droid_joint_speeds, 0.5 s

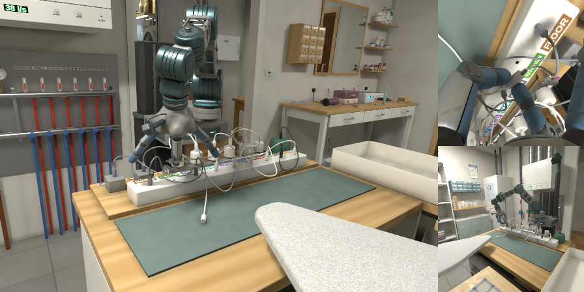R joints -12 49 36 85 17 76 146, 487 -221 923, -28 13 -95, -90 31 31, 8, tips 0 -13 157, 112 0 148, 0 14 157, -112 0 148. Torso joints 586. Base. Camera 1180 -541 1180, -80 53 -28, 54 84 4

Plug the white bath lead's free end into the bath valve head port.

[-0.01, 0.08, 0.23, 0.04, -0.07, -0.24, 0.10, 1.00, 0.000, 0.000, 0.000, 0.000, 0.000, 0.000, 0.000, 0.000, 0.000, 0.000, 0.000, 0.000, 0.000, 0.000, 0.000, 0.000]
